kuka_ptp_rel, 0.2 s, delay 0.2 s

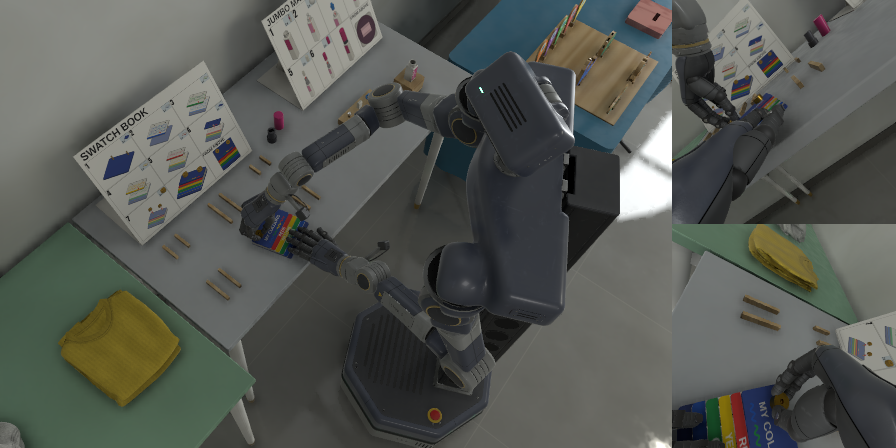R joints 30 54 -90 77 47 -46 13, 542 -25 831, 1 0 -100, 77 64 1, 8, tips 13 36 123, 24 57 124, 6 62 125, -10 41 56, -23 42 51. L joints -10 -17 -26 93 -28 -23 24, 376 -26 760, 31 -15 -94, -84 42 -34, 30, tips 55 -104 74, 27 -143 97, 4 -154 101, -17 -145 98, -40 -123 85. Torso joints 619. Base. Camera 229 691 2226, 8 -49 -87, -97 -23 5

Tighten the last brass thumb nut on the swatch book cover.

R: PTP_REL {A1 0.02, A2 0.04, A3 0.00, A4 -0.04, A5 0.08, A6 0.02, A7 -0.08}
R: GRIP(0.0)
R: SET_thumb({thumb_x -0.2, thumb_y -2.0, thumb_z 1.2})
R: SET_index({index_x 0.1, index_y 1.0, index_z 0.1})
R: SET_middle({middle_x -0.3, middle_y 1.5, middle_z 0.9})
L: GRIP(15.0)
